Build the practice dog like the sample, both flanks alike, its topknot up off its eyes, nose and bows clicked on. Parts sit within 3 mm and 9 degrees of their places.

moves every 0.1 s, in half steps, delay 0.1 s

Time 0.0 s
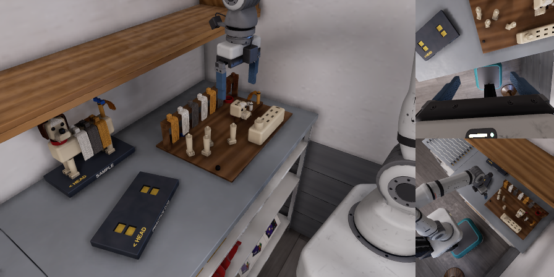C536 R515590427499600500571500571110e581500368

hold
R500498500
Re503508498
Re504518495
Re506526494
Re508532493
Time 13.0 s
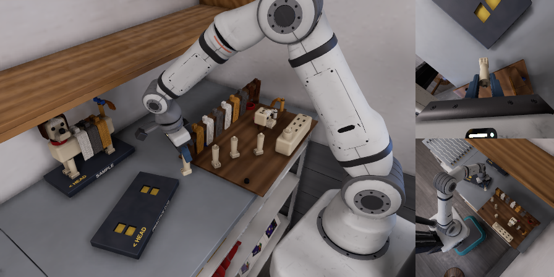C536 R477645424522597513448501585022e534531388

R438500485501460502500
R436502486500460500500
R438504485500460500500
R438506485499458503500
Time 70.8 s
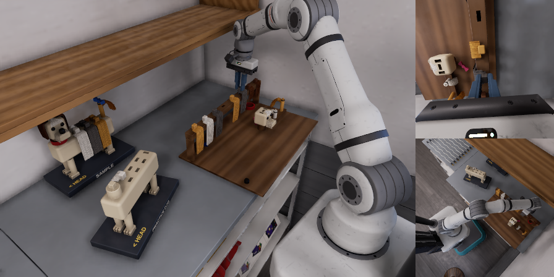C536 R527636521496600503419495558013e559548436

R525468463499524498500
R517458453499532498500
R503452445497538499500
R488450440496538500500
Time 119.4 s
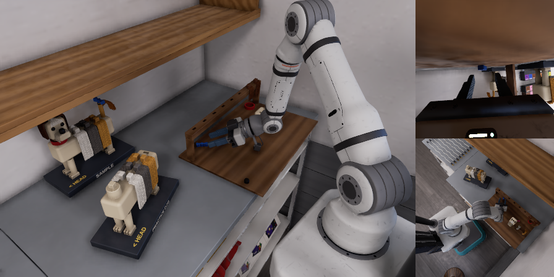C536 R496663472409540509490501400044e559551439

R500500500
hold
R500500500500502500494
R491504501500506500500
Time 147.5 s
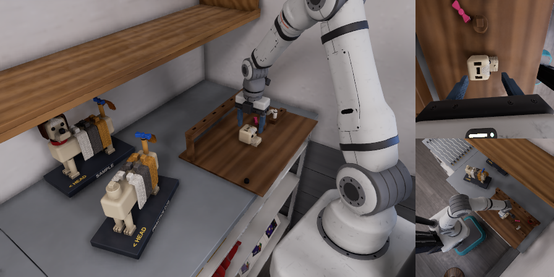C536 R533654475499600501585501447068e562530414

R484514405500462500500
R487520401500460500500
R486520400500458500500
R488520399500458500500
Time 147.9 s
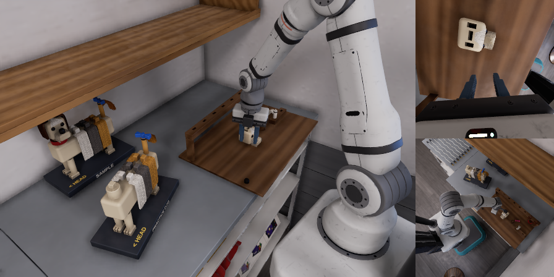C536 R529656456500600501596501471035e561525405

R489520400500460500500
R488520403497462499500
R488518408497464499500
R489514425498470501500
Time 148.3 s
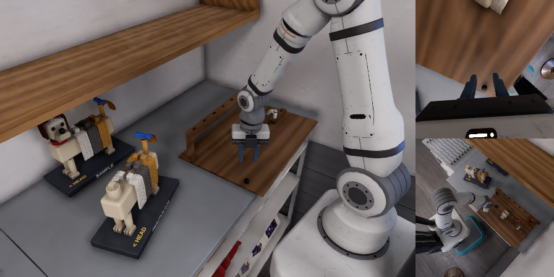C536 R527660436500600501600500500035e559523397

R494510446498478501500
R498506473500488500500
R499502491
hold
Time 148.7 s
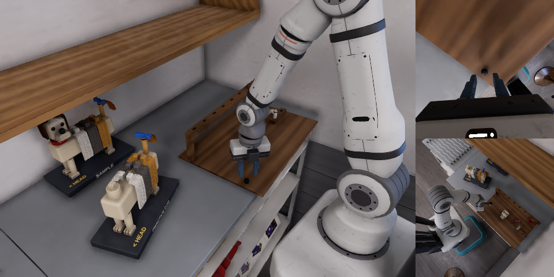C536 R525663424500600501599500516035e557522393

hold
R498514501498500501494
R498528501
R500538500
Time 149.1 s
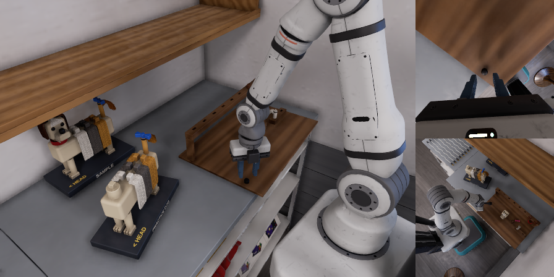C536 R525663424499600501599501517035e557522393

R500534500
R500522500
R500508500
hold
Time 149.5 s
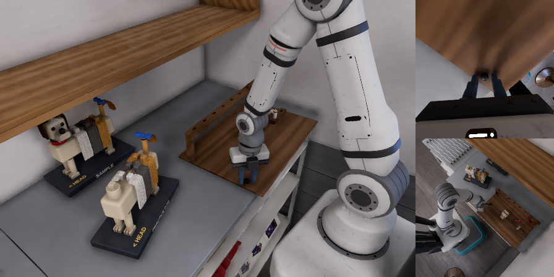C536 R525670424499600500599501517029e552526398

R500498500500500500478
hold
R500500500
hold
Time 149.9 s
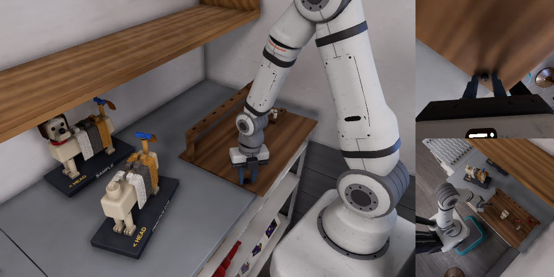C536 R525670424499600500599501517028e552526398

hold
hold
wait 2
R502490508500498500500
R507480517500492500500
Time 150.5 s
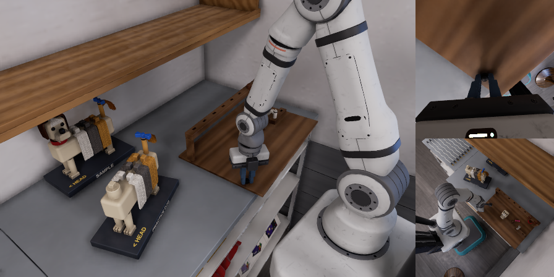C536 R525670424499600500599501517015e552526398

R516476539500482500500
R525480559502472499500
R530480580502466499500
R532478588502462499500
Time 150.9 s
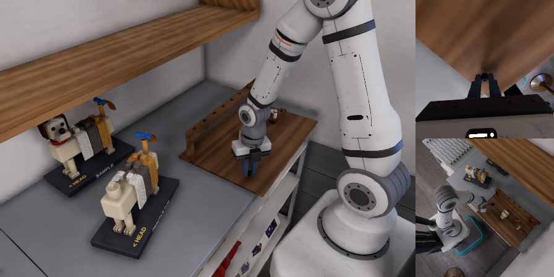C536 R528666431499600500596501528015e556524399

R535478588499460498500
R533480589499458498500
R533480589502460499500
R531480590502460499500
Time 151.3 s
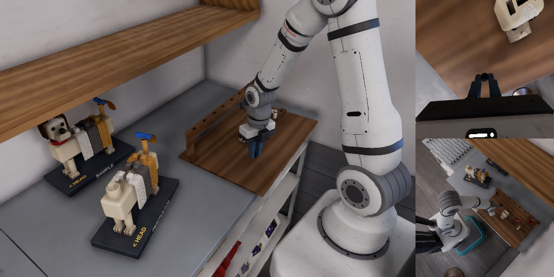C536 R535662449499600500585501553015e561525405

R529486590500460500500
R523494588500462500500
R514504573500470500500
R504508551502478499500
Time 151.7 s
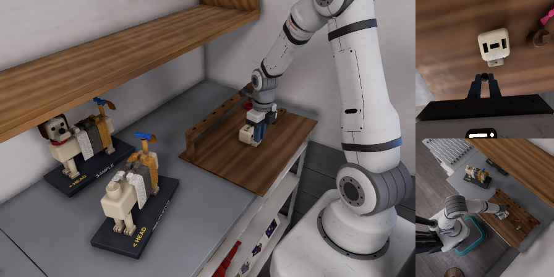C536 R540659468499600500567501574015e565528413

R499506526502488499500
hold
R500500500
R500500500
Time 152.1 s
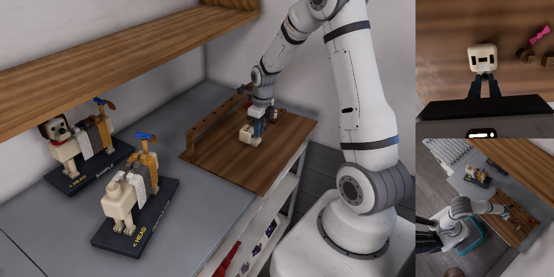C536 R541660475500600500559500581015e564531417

R500502500
R500508500
R502516499
R502518499
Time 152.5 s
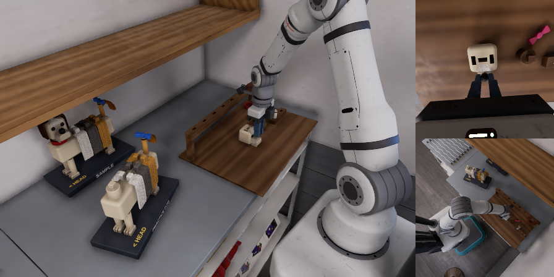C536 R541661475500600500559500581015e564531418

R502514499
R500512500
R500514500
R500516500
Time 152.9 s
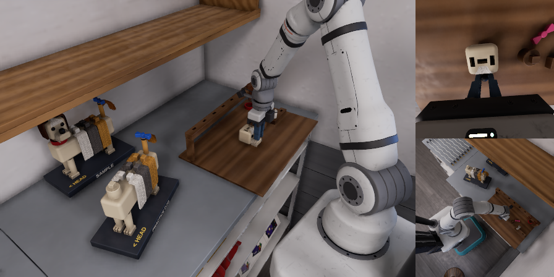C536 R541664475500600500559500581015e563533420

R500518500
R500518500
hold
R500510500
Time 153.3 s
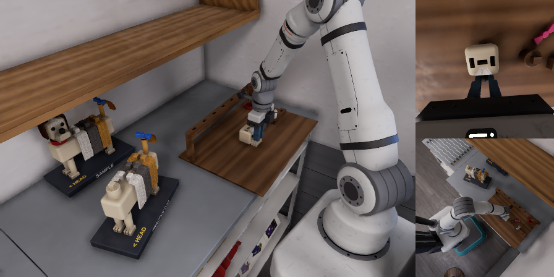C536 R541665475499600501559500581015e563533421

R500502500
R500496500
R499490498
R499488498
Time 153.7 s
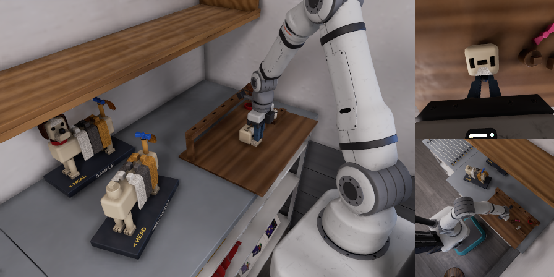C536 R541665475500600500559500581015e563533420

hold
hold
hold
R500504500
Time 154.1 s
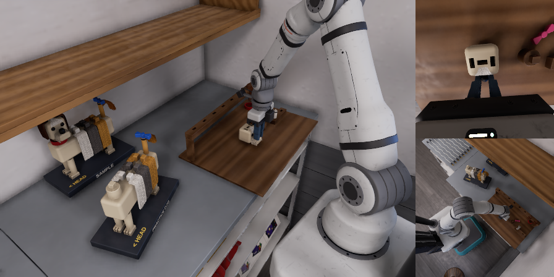C536 R541663475500600500559500581015e563533419

R502508499
R502508499
hold
R500500500
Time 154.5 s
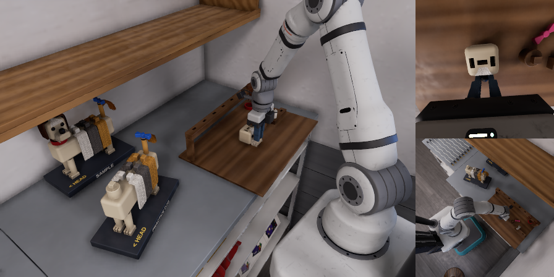C536 R541665475500600500559500581015e563533420

hold
R500498500500500500510
R500498500
hold
hold
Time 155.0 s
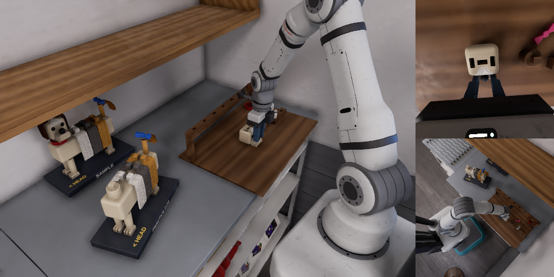C536 R541665475500600500559500581025e563533420

R500498500
R500484500
R504468502
R513456515
R524452530500500500510
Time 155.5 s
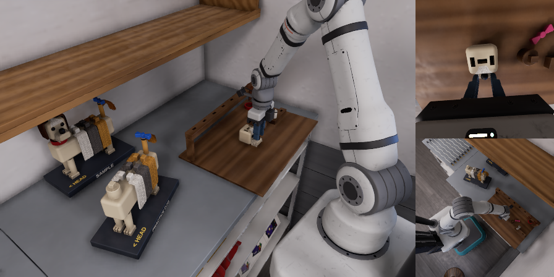C536 R541662475500600500559500581025e564532418

R524454553
R519456572501498502500
R510460589
R504462599501500502500
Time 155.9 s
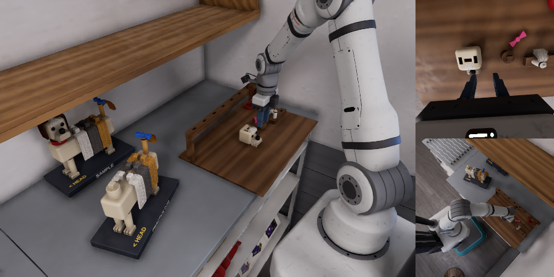C536 R545652485499600501558500581035e568531418

R503462605
R503462605501500502500
R503462605
R503464605
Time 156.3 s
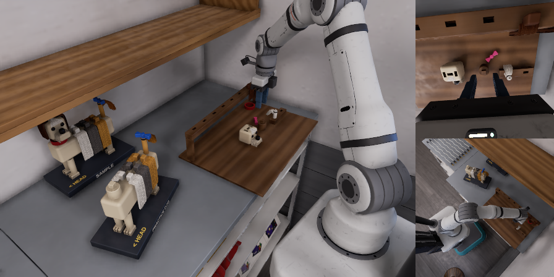C536 R546644505498600501558501581035e568537427

R501464606503500501500
R502464603
R501466601
R500474597504500502500
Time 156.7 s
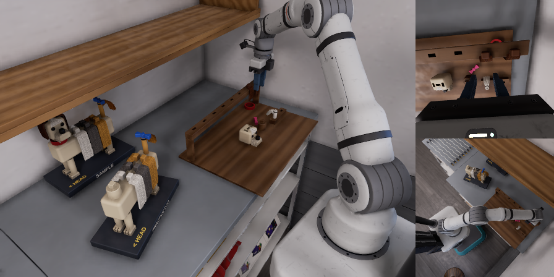C536 R546637526497600501558500581035e568548439

R499484579
R499490558
R499494531
R500498512
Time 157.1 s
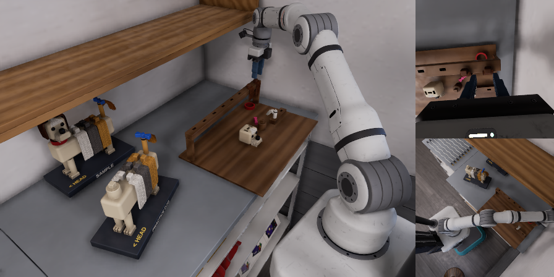C536 R546633542496600502558500582035e567563450

hold
hold
R498514501501500502494
R498528501
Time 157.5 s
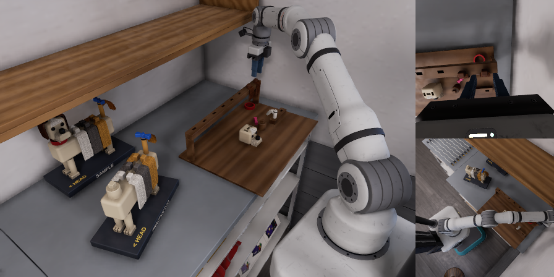C536 R546632544496600503558500582035e567565451

R500536500
R500534500
R500522500
hold
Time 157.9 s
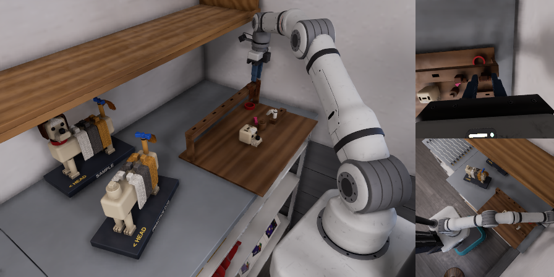C536 R546639544496600503558500582029e567566452

hold
R500498500500500500478
hold
hold
hold
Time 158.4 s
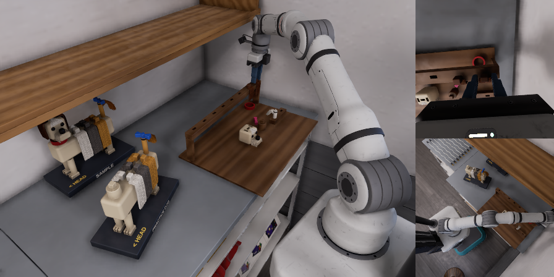C536 R546640544496600503558500582027e567566452

hold
hold
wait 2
R500486500
R502474499
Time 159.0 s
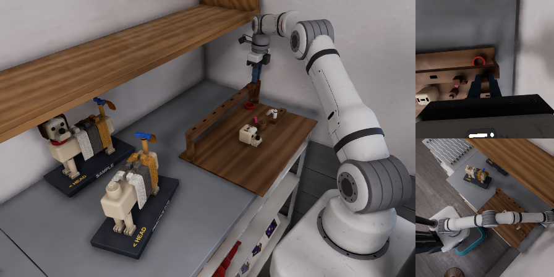C536 R546640544496600503558500582016e567566452

R509474488500506500500
R517486474500512500500
R523494456499520498500
R524496445499530498500
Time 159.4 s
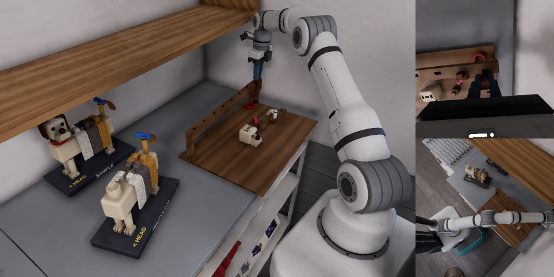C536 R547636542496600503561500579016e568562450

R514496436497536499500
R504498431497538499500
R489500430497538499500
R480502429497538499500
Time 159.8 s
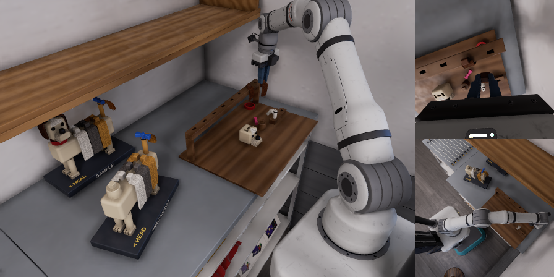C536 R551635530497600503578500563016e570549441

R473500430496538500500
R471500429496538500500
R471500429496538500500
R471500429497538502500
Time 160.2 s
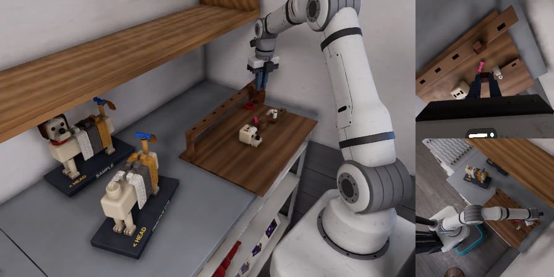C536 R546636515498600501592501539016e568540431

R470500432497538502500
R471498434497538502500
R468498433496538500500
R469498435494538501500
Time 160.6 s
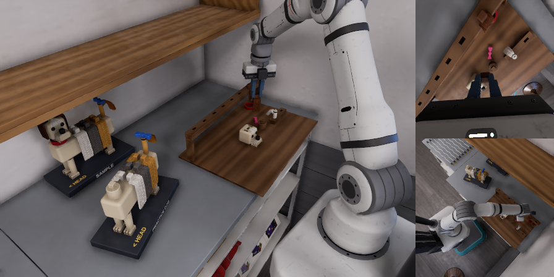C536 R540636501497600500599503513016e567534423

R469500435494538501500
R469502439494538501500
R469506439496538500500
R470510444496538500500
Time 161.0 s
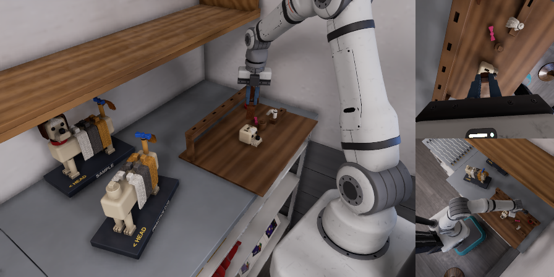C536 R534636488496600497599503486016e565529415

R474520451496538500500
R481530463497536499500
R490544475499536498500
R499552487501534497500
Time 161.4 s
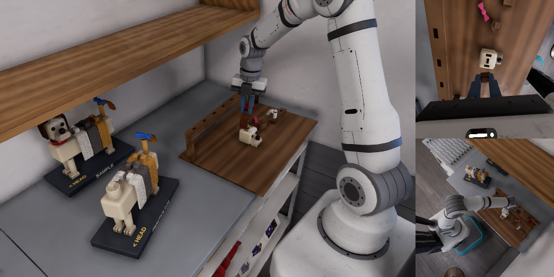C536 R528640478495600496592503460016e564528411

R505548497501528497500
R506536503501520497500
R506520503
R503506501
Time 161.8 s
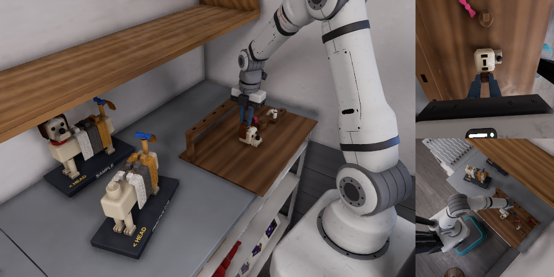C536 R529649477497600497582501443016e562530414

R500498500500500500500
hold
R500502500
R502508503
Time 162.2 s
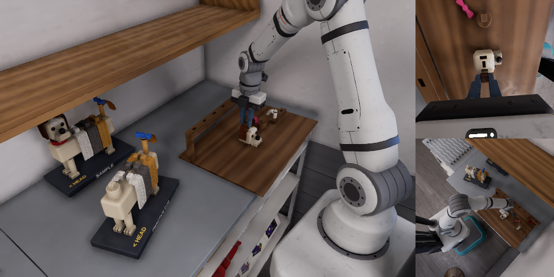C536 R529650477497600497581501441016e561530415

R506514506
R504516507
R502514503502500499500
R499514498505500497500
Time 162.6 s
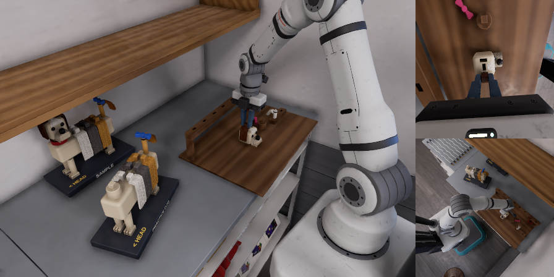C536 R530652478497600497581501441016e561531417

R498516497507500496500
R499512498505500497500
hold
hold
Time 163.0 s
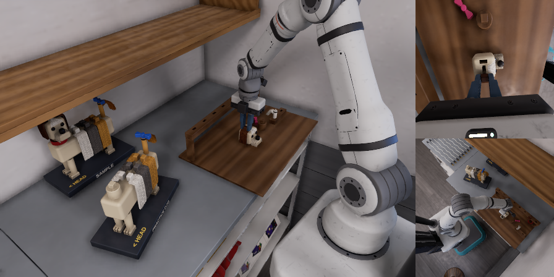C536 R529655477499600500581501441016e560532417

R500500500500500500510
R500500500500500500509
hold
hold
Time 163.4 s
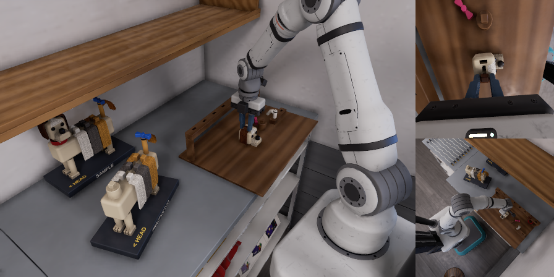C536 R529655477499600500581501441025e560532417

R500498500
R501484502
R501468506
R504464523
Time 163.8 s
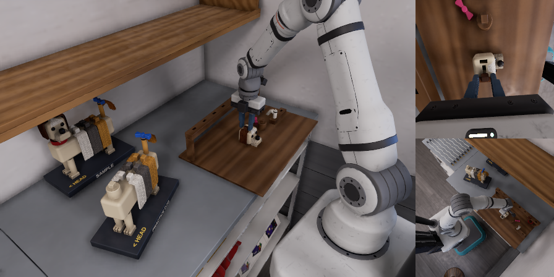C536 R529653478499600500581501441025e560532416

R506468543500500500507
R512470572501500502500
R515464593
R517460606
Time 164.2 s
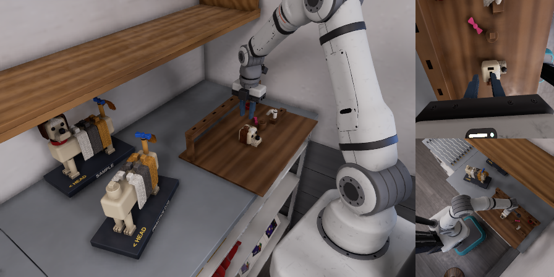C536 R531646488498600501581502442030e562532418

R516460608501498502500
R516462608504498502500
R516464608504500502500
R515466607
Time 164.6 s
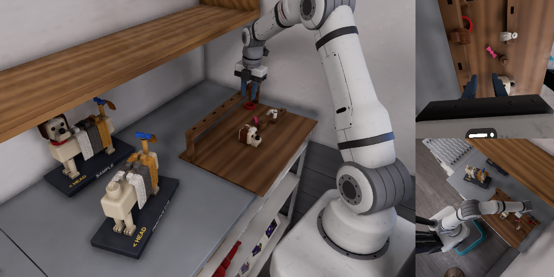C536 R534638510497600502582504442032e563539428

R515470602503500501500
R513478583
R509486559503500501500
R504494530
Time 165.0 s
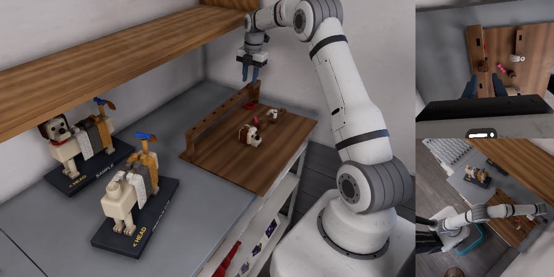C536 R537633529496600503582504442032e564550440

R502498511
hold
hold
R498514501501500502494
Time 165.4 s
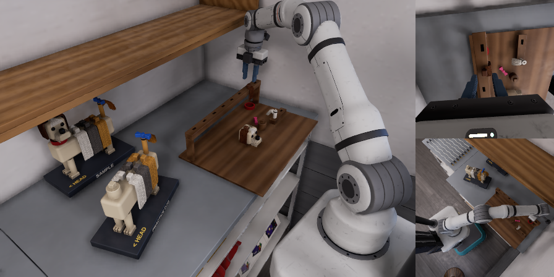C536 R537632532496600503582505442032e564553442

R498528501
R500538500501500502500
R498534501
R500520500
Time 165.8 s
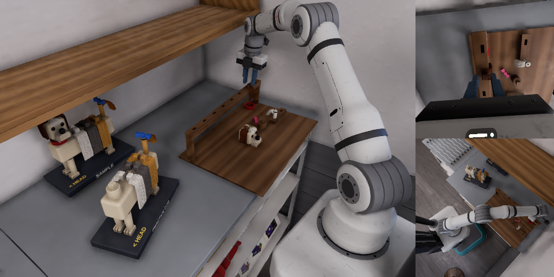C536 R537638532495600504581506442026e564554443

R500508500
hold
R499500498500500500474
hold
hold
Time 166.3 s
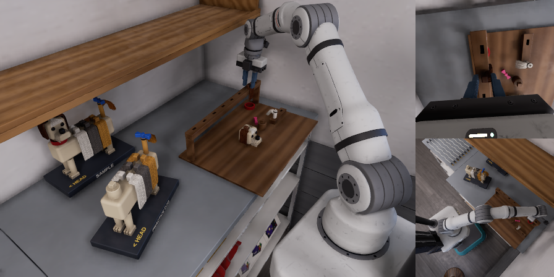C536 R537640532495600504581506442026e564554443

hold
hold
hold
hold
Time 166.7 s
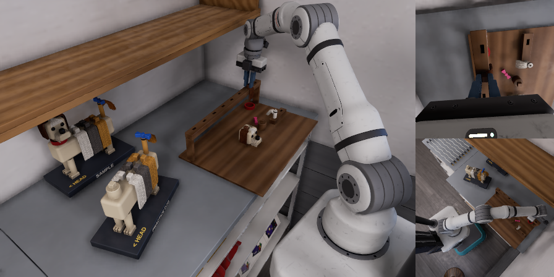C536 R537640532495600504581506442013e564554443

hold
R500484500
R501472497
R505472488500494500500
R509486476500486500500
R509492464499474498500
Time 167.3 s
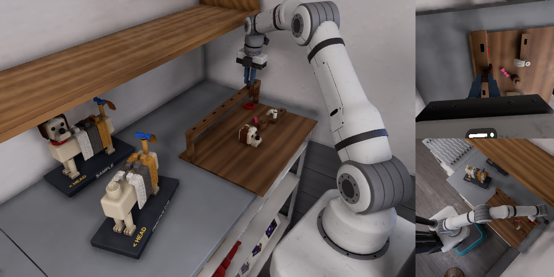C536 R537636531495600504582506443013e564553442

R507494457501466497500
R503496454501462497500
R501502453499460498500
R499506454498460497500
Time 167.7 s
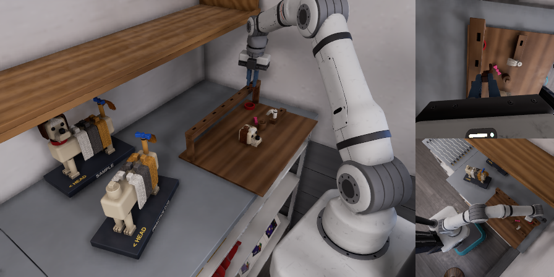C536 R539635523496600504592505462013e565546436

R495510455500460496500
R492510454501458497500
R491512457501458497500
R492514458501460497500
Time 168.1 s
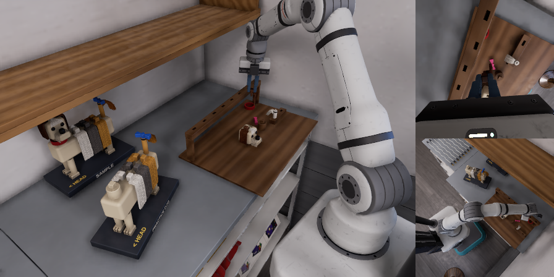C536 R538637514497600502600503491013e565541431

R489514458501460497500
R489514458501460497500
R492514458501460497500
R493516460501460497500
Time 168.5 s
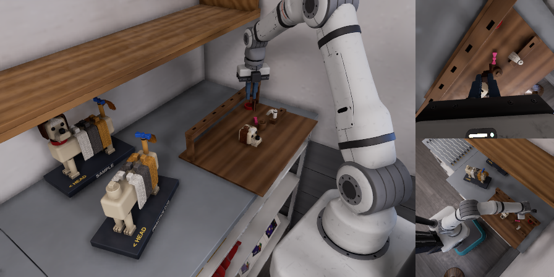C536 R536640505498600503598501519013e564537426

R493516460501458497500
R495518459500458496500
R499520462500460496500
R501520462501460497500
